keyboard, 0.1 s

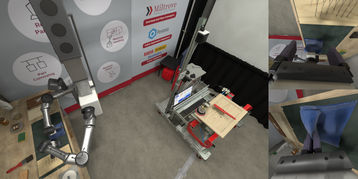R -851 1335 574, -31 84 45, 49 55 -68, 6. L -732 1239 375, -14 94 31, -91 0 -41, 94. Base. Camera 1428, 1 76 65, 100 -1 0

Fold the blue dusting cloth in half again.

R> d5 f13 s6 x6
